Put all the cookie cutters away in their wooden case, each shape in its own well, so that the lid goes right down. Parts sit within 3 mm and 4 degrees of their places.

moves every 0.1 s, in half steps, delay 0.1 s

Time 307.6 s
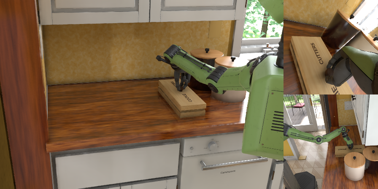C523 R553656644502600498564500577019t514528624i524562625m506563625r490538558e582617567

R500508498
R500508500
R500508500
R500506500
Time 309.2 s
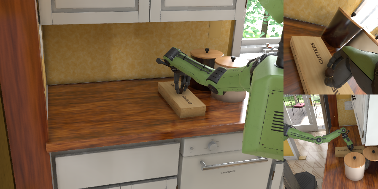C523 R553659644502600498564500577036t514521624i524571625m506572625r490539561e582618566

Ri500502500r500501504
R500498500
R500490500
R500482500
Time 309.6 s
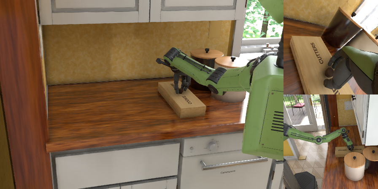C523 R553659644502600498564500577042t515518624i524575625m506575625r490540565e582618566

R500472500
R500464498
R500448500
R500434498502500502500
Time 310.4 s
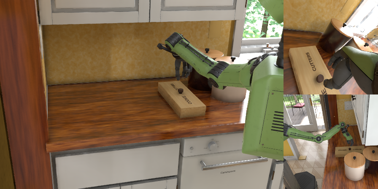C523 R553640644500600500564500577042t515518624i524575625m506575625r490540566e583612569

hold
hold
hold
hold
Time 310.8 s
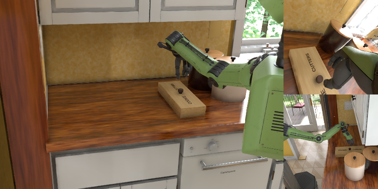C523 R553640644500600500564500577042t515518624i524575625m506575625r490540566e583612569

hold
hold
hold
hold
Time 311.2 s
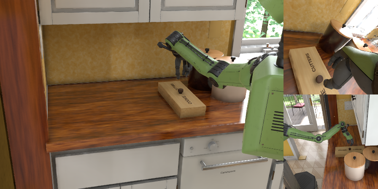C523 R553640644500600500564500577042t515518624i524575625m506575625r490540566e583612569

done
